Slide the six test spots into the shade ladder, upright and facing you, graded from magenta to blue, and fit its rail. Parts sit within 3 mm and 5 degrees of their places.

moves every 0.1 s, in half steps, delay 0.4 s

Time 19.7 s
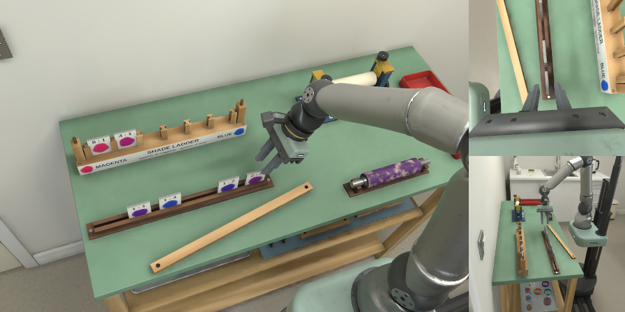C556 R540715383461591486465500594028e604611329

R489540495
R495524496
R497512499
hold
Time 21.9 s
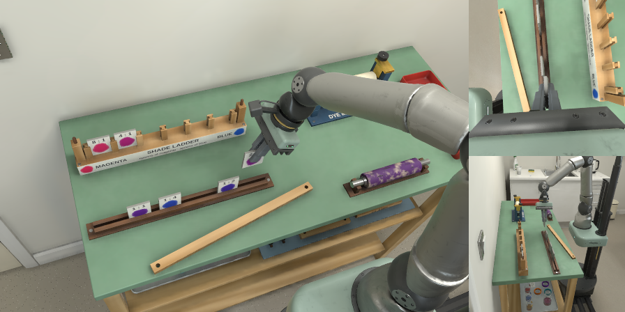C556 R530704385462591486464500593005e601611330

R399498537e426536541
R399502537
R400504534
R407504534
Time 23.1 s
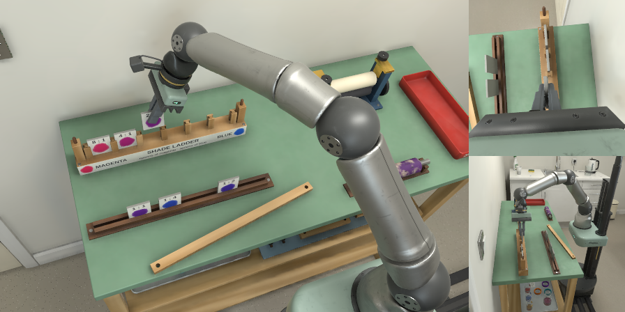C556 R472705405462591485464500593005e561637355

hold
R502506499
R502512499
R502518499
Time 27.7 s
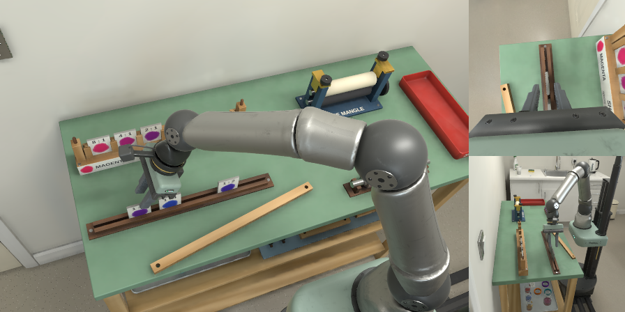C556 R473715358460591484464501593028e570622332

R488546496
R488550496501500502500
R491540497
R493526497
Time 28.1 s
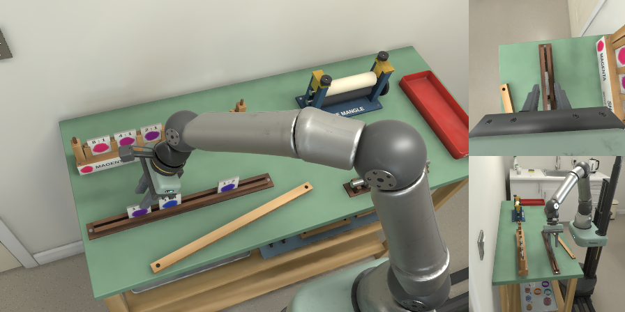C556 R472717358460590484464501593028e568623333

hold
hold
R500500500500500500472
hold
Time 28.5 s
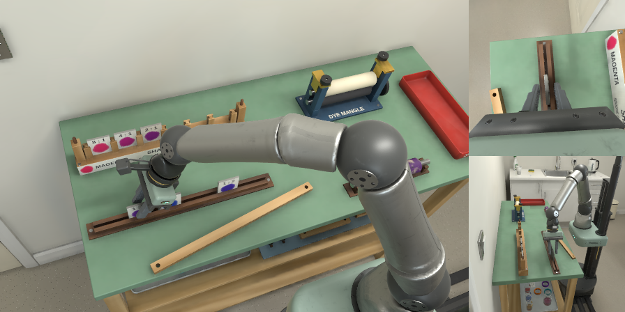C556 R470726357460590485464500593028e564626335

hold
hold
hold
hold
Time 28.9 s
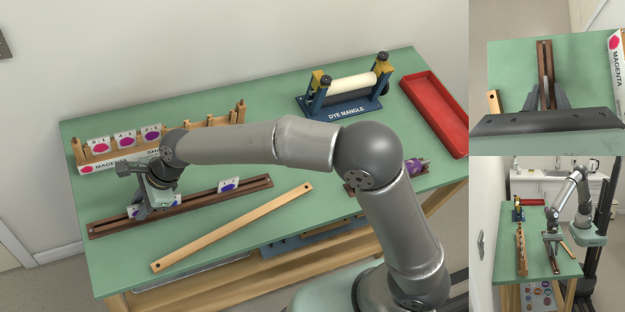C556 R470727357460590485465500593005e564626335

R500484500
R500462500
R501434502
R503414508
R509414523
R515428543
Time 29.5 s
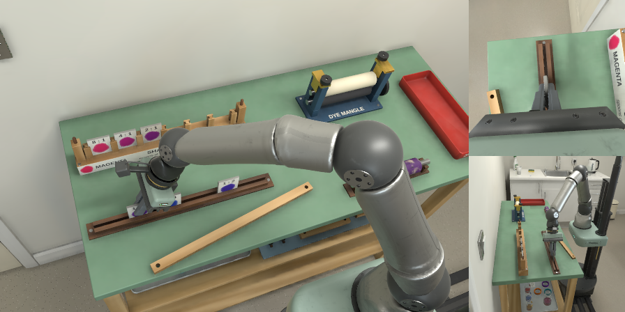C556 R470725357460590485464500593005e565625334

R521448570
R526470589
R529486599
R530494601
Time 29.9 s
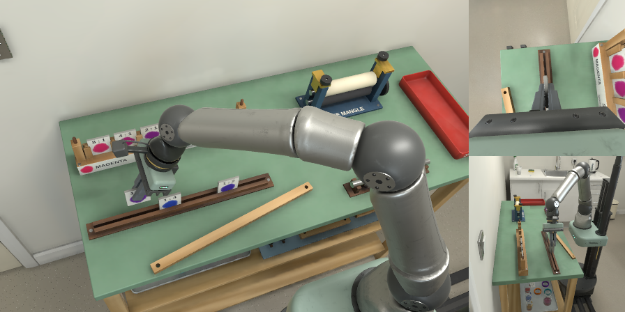C556 R471707360460590485464500593005e571621333

R531498600
R531502600
R529502596
R526506589
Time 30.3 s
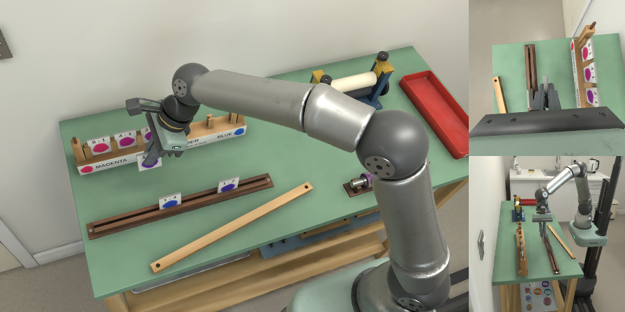C556 R477701380460590485464500593005e572623341

R522516567
R514524546
R507522524
R501518509
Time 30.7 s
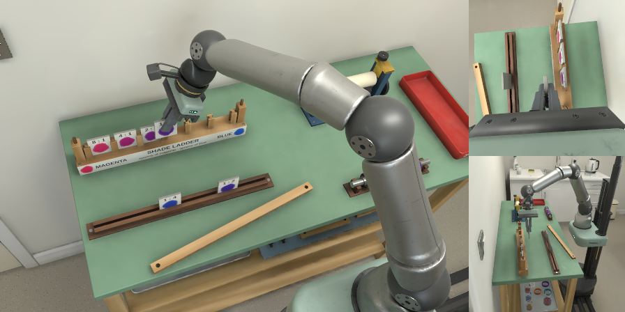C556 R484701402460590485464500593005e570628351

R500510500
hold
hold
hold
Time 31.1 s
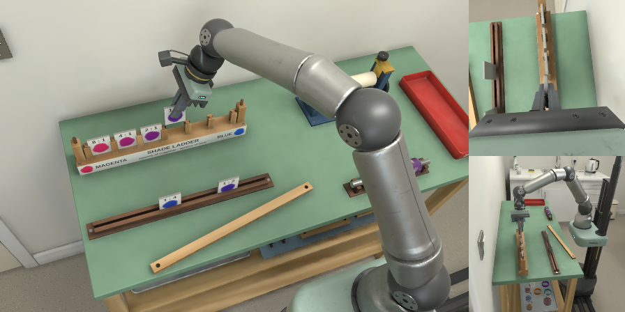C556 R486706411460590485464500593005e569631356

R500506500
R500512500
R500518500
R500522500
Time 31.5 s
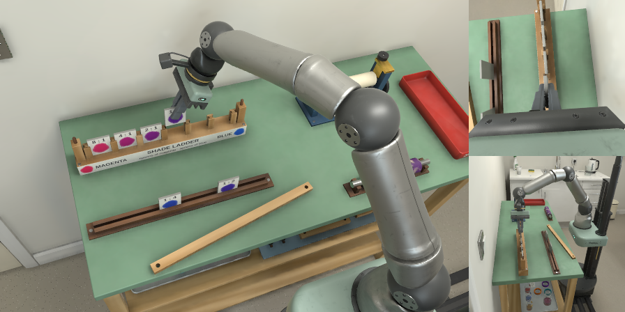C556 R486706411460590485464500593005e569631355

R500530500
R500536500
R500534500
R500526500
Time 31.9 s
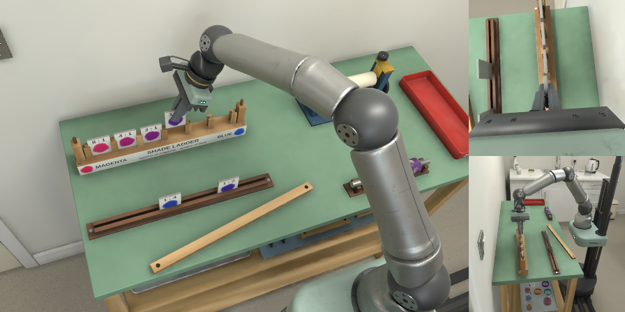C556 R486710411460590485465500594005e569632356

R501518502
R501510502
R500504500
hold
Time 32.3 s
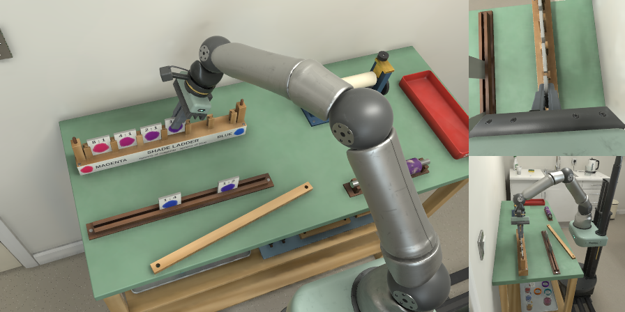C556 R486717411460590485465500593005e568633358

hold
R500500500500500500523
hold
hold
hold
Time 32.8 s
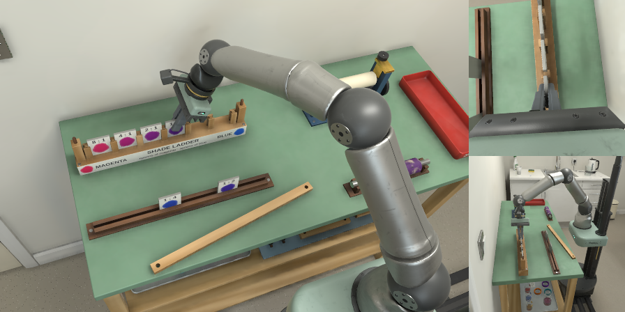C556 R486719411460590485465500593005e567634358

hold
hold
hold
R502486499
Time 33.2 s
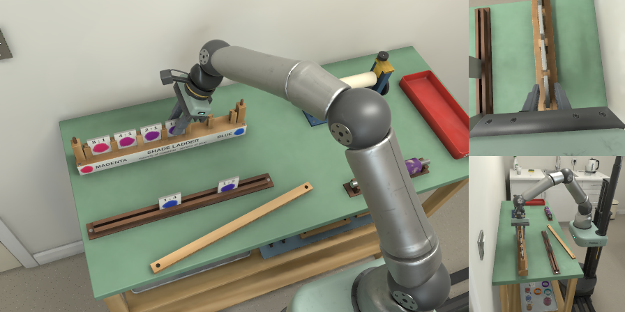C556 R486719411460590485465500593028e567634358

R501470497
R503450493
R509438484
R524448464
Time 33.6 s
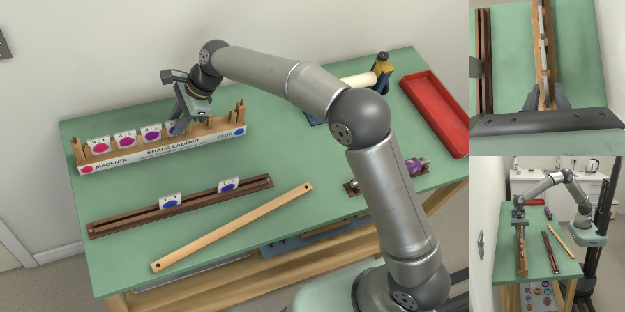C556 R486718411460590485465500594028e568633358

R541468446501500497500
R558486436
R569500434501500497500
R575512437501500497500
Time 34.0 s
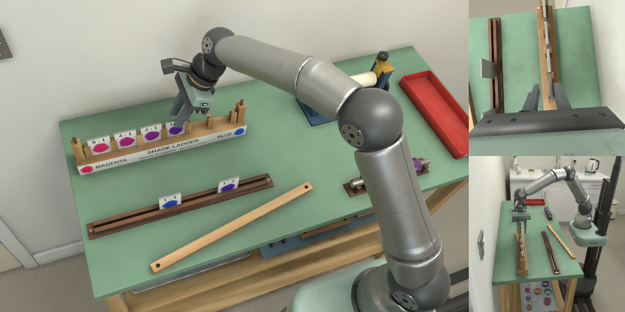C556 R489706407460590485465500593028e572628352

R578516440501500497500
R577518443501500497500
R573522443
R561526451
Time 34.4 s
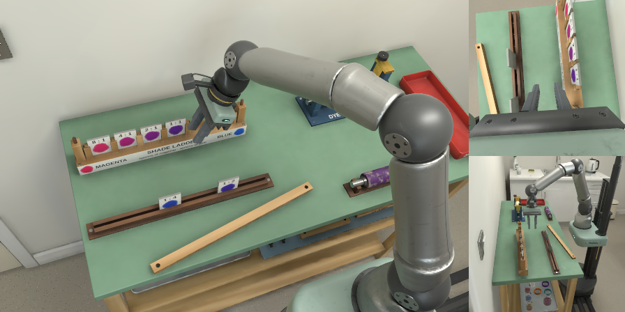C556 R504706393461591486465500594028e584618341

R548526460
R528524476
R512520489
R503512498
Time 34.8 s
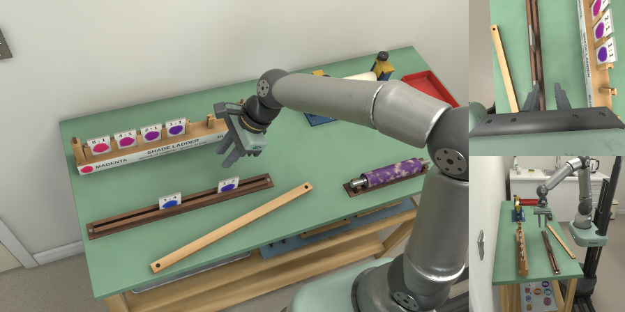C556 R520710381462591486465499594028e596612331

R500504500
hold
hold
R496514498
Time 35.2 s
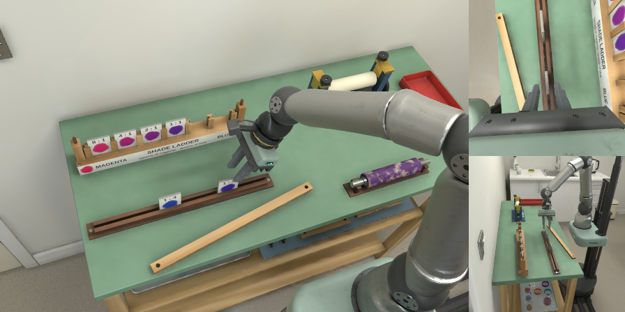C556 R524715377462592486465500594028e598611330

R491530497
R488544496499500498500
R487550495
R488540496
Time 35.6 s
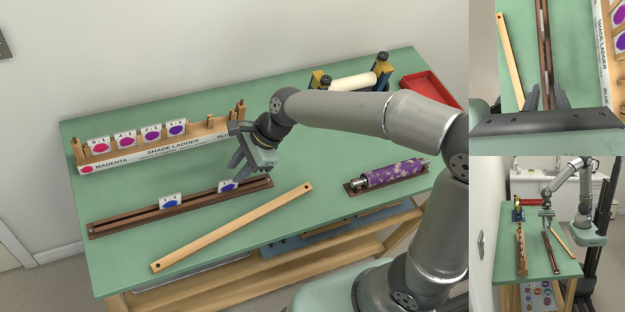C556 R523716377462592486465500594028e597612331

R493524497
R499512498
R500504500
hold
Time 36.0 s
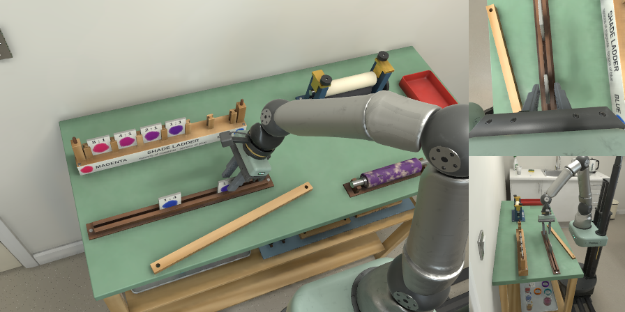C556 R520726376463592485465501594028e591614335

R500500500500500500472
hold
hold
hold
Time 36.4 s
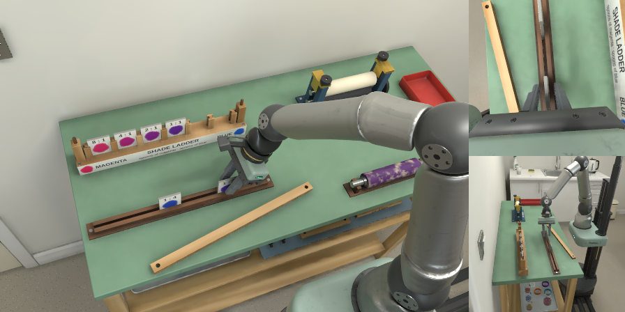C556 R520727376463592486465500594028e591614336

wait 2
R500482500
R500460500
R499432503
R496414508
